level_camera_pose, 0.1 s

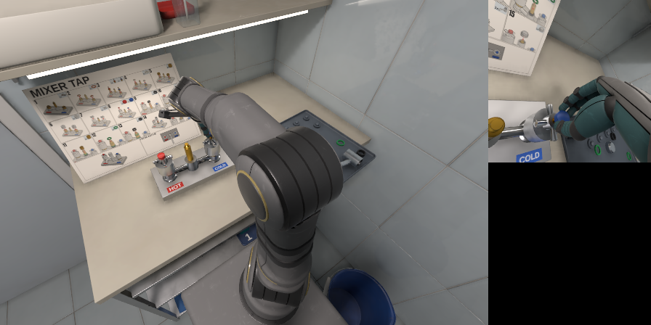R -104 447 500, 0 100 -1, 21 0 98, 15, tips 13 24 104, 20 51 106, 6 53 105. Base. Head -34 50. Camera 592, 0 76 64, 100 0 0
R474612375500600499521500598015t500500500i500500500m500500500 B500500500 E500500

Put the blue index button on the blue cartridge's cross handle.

R474612375499600500521500598000t501508498i499495499m500497499 E499500
